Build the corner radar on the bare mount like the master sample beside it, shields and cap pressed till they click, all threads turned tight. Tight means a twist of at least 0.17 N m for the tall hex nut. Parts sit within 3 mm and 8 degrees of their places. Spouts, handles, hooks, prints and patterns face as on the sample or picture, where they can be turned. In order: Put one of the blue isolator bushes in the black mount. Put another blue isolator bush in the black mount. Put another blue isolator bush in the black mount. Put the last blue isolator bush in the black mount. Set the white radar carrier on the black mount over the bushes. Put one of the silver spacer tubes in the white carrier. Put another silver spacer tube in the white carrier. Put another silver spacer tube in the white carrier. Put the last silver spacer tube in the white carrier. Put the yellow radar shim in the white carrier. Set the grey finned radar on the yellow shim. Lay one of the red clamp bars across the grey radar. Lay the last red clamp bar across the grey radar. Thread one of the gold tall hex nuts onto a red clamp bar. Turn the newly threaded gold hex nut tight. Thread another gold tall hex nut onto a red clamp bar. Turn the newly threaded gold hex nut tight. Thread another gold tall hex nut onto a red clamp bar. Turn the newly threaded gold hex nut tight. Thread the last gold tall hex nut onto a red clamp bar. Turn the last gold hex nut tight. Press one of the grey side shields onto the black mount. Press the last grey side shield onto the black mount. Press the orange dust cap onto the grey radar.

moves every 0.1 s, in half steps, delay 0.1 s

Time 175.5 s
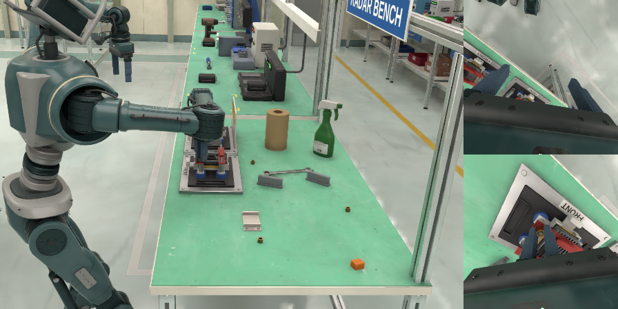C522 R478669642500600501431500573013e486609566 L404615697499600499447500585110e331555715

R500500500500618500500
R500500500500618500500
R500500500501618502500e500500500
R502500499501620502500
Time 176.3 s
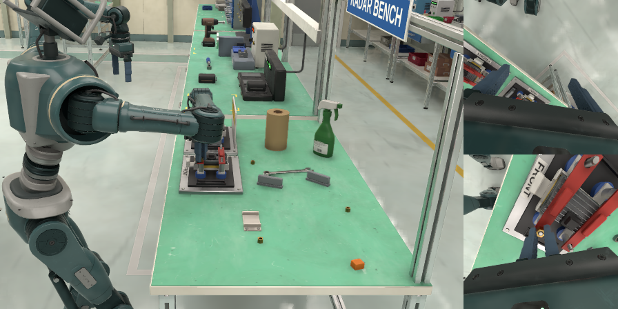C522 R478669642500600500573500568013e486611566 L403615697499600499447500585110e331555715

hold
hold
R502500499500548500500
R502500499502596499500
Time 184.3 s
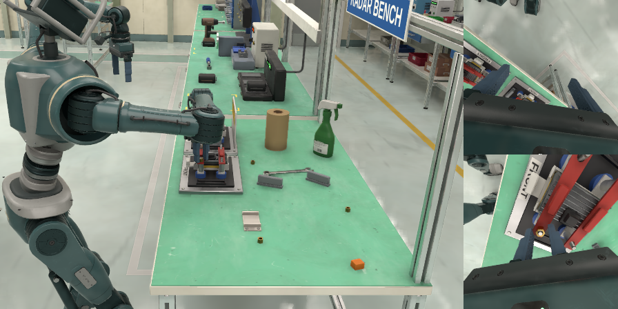C522 R478669642500600500574500567027e486611566 L404615697499600500447500585110e331555715

R500492500
R500480500
R501464497
R501446493500496500500
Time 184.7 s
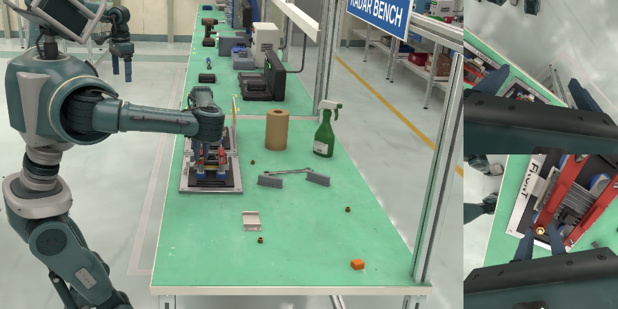C522 R478665642500600500574500567027e486609566 L404615697499600500447500585110e331555715

R511446480500490500500
R521462460500486500500
R534486439500484500500
R540506425500482500500
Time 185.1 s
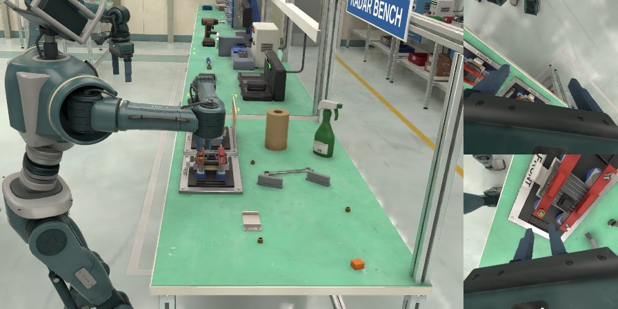C522 R483657634500600501568499574027e487605557 L403615697499600499447500585110e331555715

R545518416500478500500
R546522409498478501500
R547520406498478501500
R550520407500478500500
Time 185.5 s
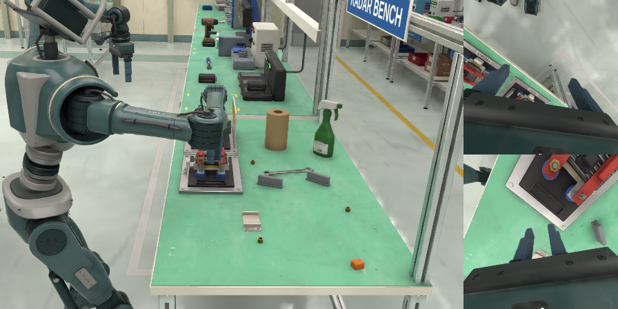C522 R493661615500600500555500583027e484606539 L404615697500600499447500585110e331555715

R552520406500476500500
R549522405498476501500
R550522407498476501500
R552520406500476500500
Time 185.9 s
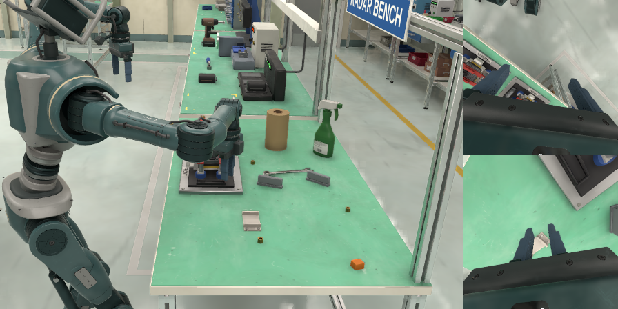C522 R504666595500600500540500592027e478607523 L404615697500600499447500585110e331555715

R550520407500478500500
R550520407499478498500e472488453
R551520404499476498500e472492458
R550520407500476500500e475496465
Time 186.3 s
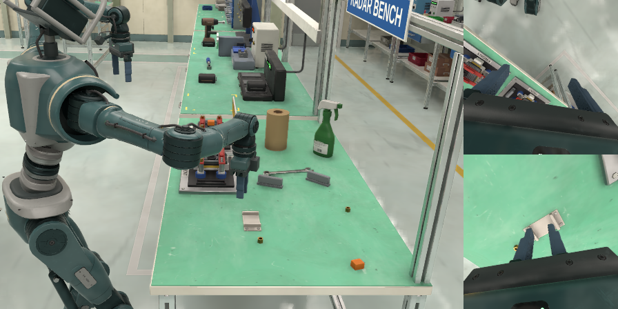C522 R515670575500600500524499597027e472605512 L404615697500600499447500585110e331555715

R546522409498478501500
R544518418500480500500
R536514435500484500500
R524508456499488498500
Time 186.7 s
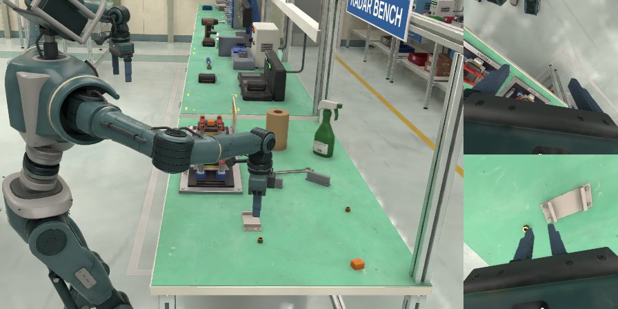C522 R524674557499600501510500599027e468605507 L404615697499600499447500585110e331555715

R512504477
R505502491
hold
hold
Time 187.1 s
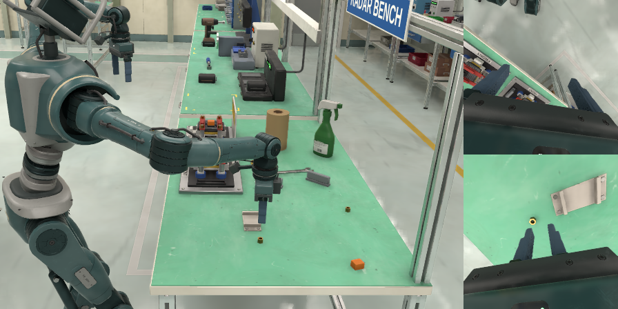C522 R526675554500600500507500600027e468605507 L404615697499600499447500585110e331555715

R500500500
R499506498500488500500
R499516492500472500500
R500528485498454501500
R499534483498438501500
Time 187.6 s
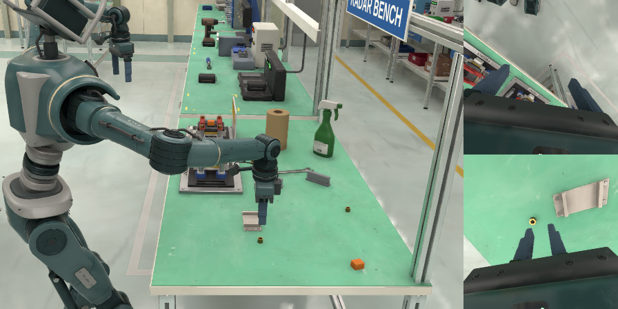C522 R525677553500600500494500600027e467606506 L404615697499600499447500585110e331555715

R499540483500442500500
R499542483500458500500
R500538489500478500500
R500532496
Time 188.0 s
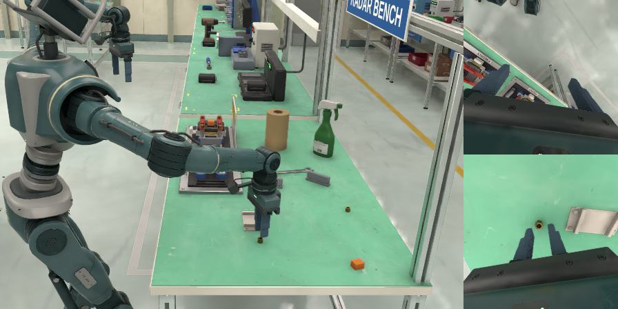C522 R525685550500600500459500591027e467608506 L403615697499600500447500585110e331555715

R500522500
R500510500
hold
hold
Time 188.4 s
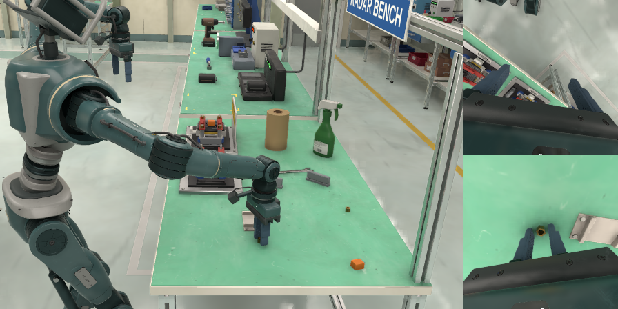C522 R525689549500600500457500590027e467609507 L404615697499600500447500585110e331555715

R500500500500500500473
hold
hold
hold
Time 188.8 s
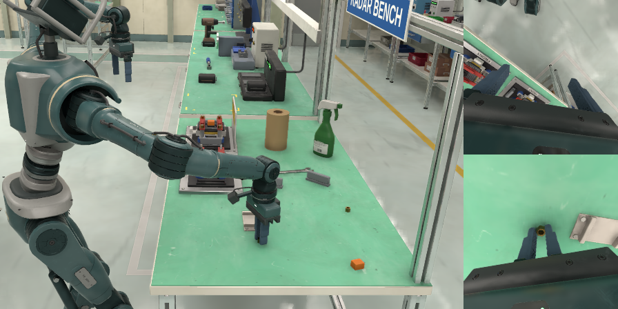C522 R525689549500600500457500590014e467609507 L404615697499600500447500585110e331555715

R498498501
R498488501
R500474500
R496454506500496500500
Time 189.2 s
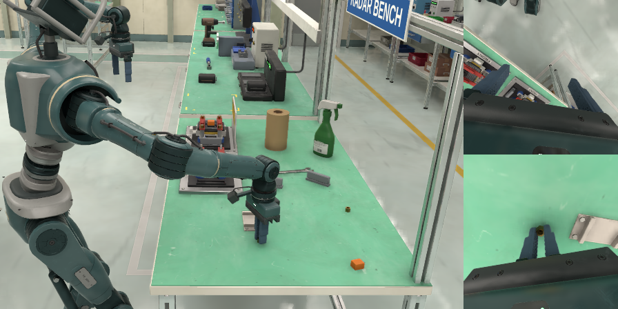C522 R525688550500600500457500590013e467608506 L404615697499600499447500585110e331555715

R489440514500490500500
R475442527500488500500
R460452542500486500500
R446464555500486500500
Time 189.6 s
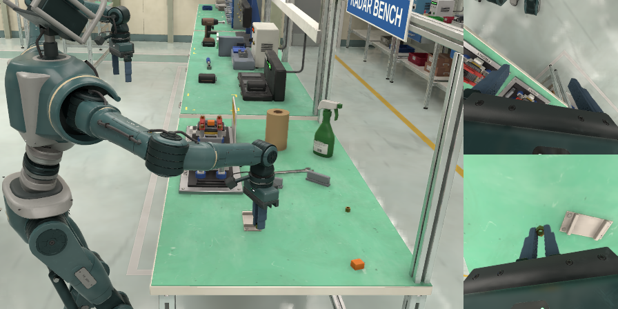C522 R521676554501600500451500587013e465605504 L403615697499600500447500585110e331555715

R438472566501484502500
R433474570501484502500
R430474573500482500500e516492515
R430472573500482500500
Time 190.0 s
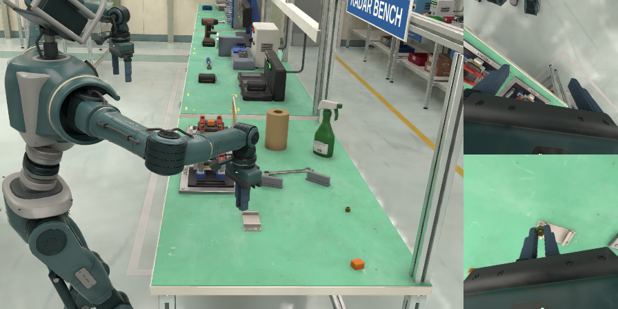C522 R508670568501600500441500581013e466604505 L404615697499600500447500585110e331555715

R434472572500484500500
R438476566501484502500
R446478560501486502500
R460484542500490500500
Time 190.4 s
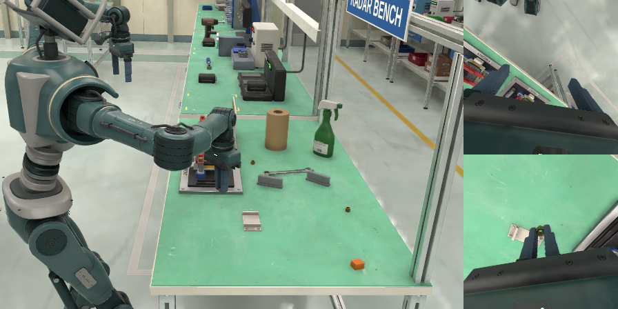C522 R494664582501600500432501573013e471604511 L404615697499600500447500585110e331555714

R477490526500494500500
R490496511
hold
hold
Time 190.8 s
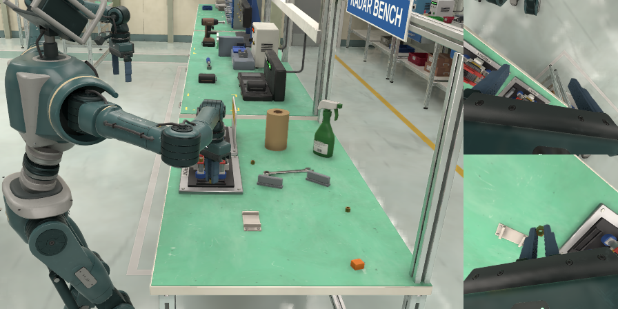C522 R489662587501600500429501570013e473604513 L404615697499600500447500585110e331555714

hold
B499499503
B499496510
B499491522
B498485534
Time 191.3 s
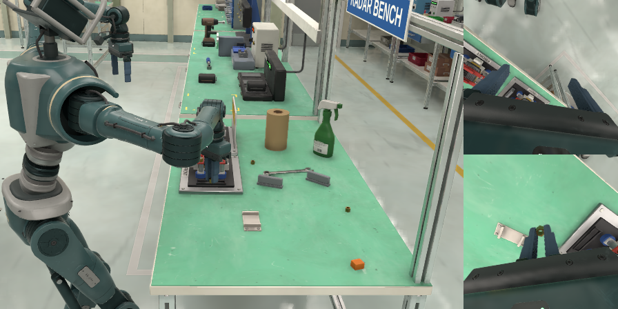C522 R490662589501600500428501569013e476604515 L402615697500600499445500584110e328555712

B497480545
B497476554
B497473563
B497470569
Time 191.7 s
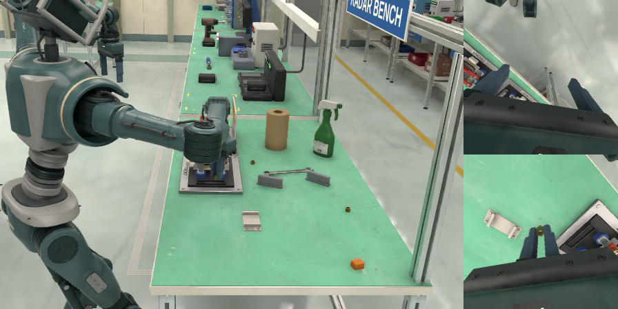C522 R494662598501600500419500558013e492604524 L392615693500600499434500575110e315555696

B496468575
B496466578
B496466580
B497466580
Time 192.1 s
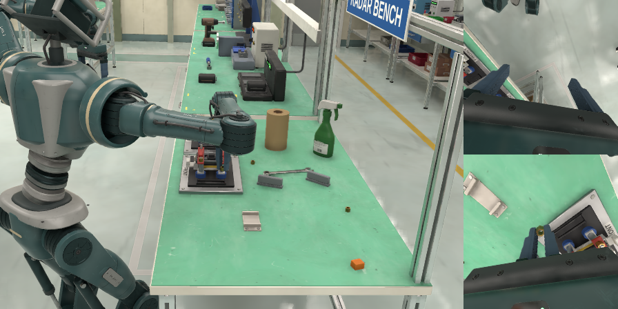C522 R498662614501600500408500539013e513604541 L377615683500600499419500559110e302555669

B497466579
B497468573
B497471566
B497474561
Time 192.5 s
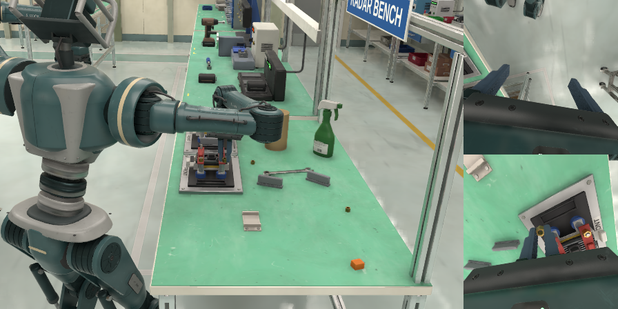C522 R498662630500600500401500517013e529604562 L365615671500600499408500539110e295555640

B497478552
B497482542
B498486532
B499492520
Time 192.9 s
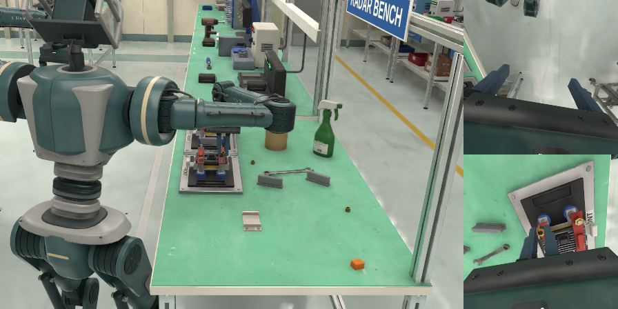C522 R496662641500600500400500502013e535604576 L358615661500600499403500525110e294555623

hold
hold
hold
hold
